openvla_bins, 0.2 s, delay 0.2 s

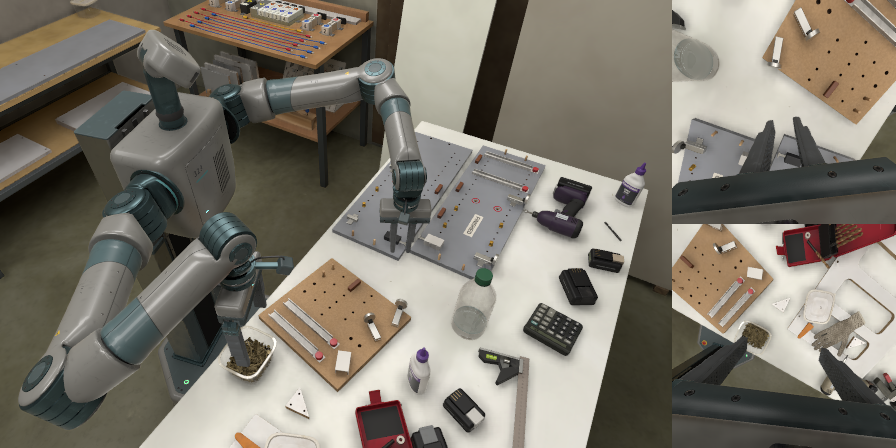R -165 208 933, 2 71 71, -13 70 -70, 122. L 181 65 1340, 1 70 71, -100 -2 3, 32. Base. Camera 1971, -2 -70 -71

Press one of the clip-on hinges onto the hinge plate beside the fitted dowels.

128 128 128 128 128 128 243 126 160 119 127 140 140 63 128 128 128
